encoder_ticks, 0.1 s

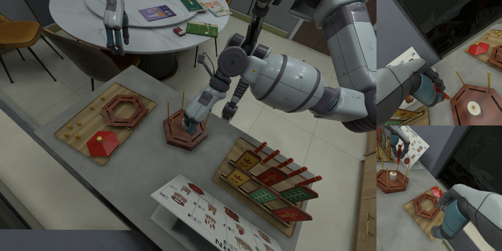R joints 132 87 -116 128 75 -50 21, 564 -361 252, 0 0 -100, 91 42 0, 56, tips 21 20 153, 33 96 154, 9 96 154. L joints 85 44 -74 122 37 -86 73, 660 82 178, 1 0 -100, -100 0 -1, 5, tips 22 -42 153, 34 -66 155, 9 -70 155. Torso joints 498. Base. Camera 970 216 704, -48 -24 -85, -57 81 9
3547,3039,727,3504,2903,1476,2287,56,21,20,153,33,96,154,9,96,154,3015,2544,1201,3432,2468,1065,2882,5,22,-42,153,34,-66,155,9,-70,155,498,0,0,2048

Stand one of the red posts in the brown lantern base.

3546,3039,726,3504,2902,1476,2287,56,21,20,153,33,96,154,9,96,154,2983,2545,1172,3413,2420,1106,2895,0,22,-48,152,33,-64,154,9,-66,154,498,0,0,2048
